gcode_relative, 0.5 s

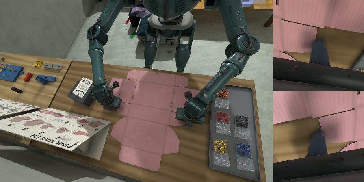R 620 -187 12, 0 0 -100, -3 100 0, 0. L 606 195 12, 1 2 -100, -2 100 2, 0. Base. Camera 780 97 702, -37 -25 -90, -27 95 -16

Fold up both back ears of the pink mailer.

T1 G91 G1 X-0.3 Y4.8 Z21.3 A0.2 B0.2 C-0.1 S0.0
T2 G91 G1 X0.6 Y-4.9 Z21.1 A-0.3 B-0.1 C0.1 S0.3
M100 (base) -0.1 -0.2 0.0
